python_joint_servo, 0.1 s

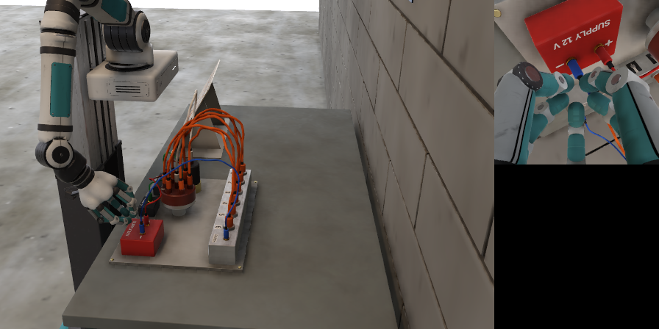R joints 95 53 106 40 51 -150, 148 -408 116, 52 30 -80, 76 26 60, 21, tips 0 -18 144, 17 -5 146, 12 15 144, -11 14 144, -16 -4 146. Torso joints 867. Base. Camera 569 -1590 832, -8 90 -42, 100 10 0
arm.servo_j([1.659, 0.931, 1.858, 0.693, 0.887, -2.622])
arm.gripper.move(0.021)
arm.move_thumb(0.000, -0.018, 0.144)
arm.move_index(0.017, -0.005, 0.146)
arm.move_middle(0.012, 0.015, 0.144)
arm.move_ring(-0.011, 0.014, 0.144)
arm.move_little(-0.016, -0.004, 0.146)
torso.move(0.867)
base.move(0.000, 0.000, 0.000)

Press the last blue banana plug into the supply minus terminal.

arm.servo_j([1.664, 0.924, 1.854, 0.682, 0.899, -2.613])
arm.gripper.move(0.027)
arm.move_thumb(0.000, -0.022, 0.146)
arm.move_index(0.022, -0.007, 0.146)
arm.move_middle(0.013, 0.017, 0.146)
arm.move_ring(-0.013, 0.017, 0.146)
arm.move_little(-0.022, -0.006, 0.146)
